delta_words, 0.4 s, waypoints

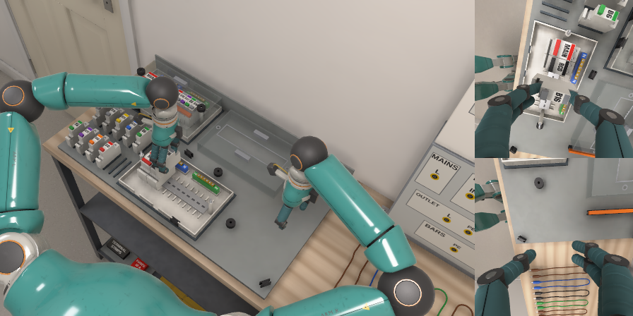R 179 939 539, 0 100 1, 60 -1 80, 55, tips 0 -37 146, 12 36 147, -12 36 147. L -126 968 717, -1 100 0, 39 0 92, 43, tips 0 29 145, 12 -26 147, -12 -38 147. Base. Camera 1126, 4 80 60, 100 -6 0

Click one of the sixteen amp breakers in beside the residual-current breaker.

R right 0 tipaway 0 open 1t500501500i500500500m500500500 L down 49 tipaway 0 close 14t500486496i500522492m500500500 B499500500
